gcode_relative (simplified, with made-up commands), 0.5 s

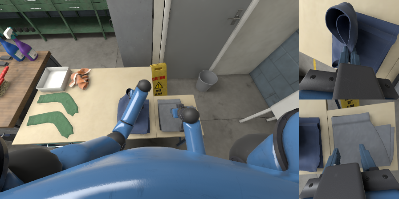R 387 -190 991, 50 4 -87, 7 -100 0, 50. L 495 89 950, 11 39 -91, 0 -92 -39, 7. Base. Camera 95 -4 1685, 48 -3 -88, -6 -100 0

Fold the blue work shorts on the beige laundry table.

T2 G91 G1 X0.0 Y-52.4 Z-46.1 A6.3 B1.8 C1.4 S5.7
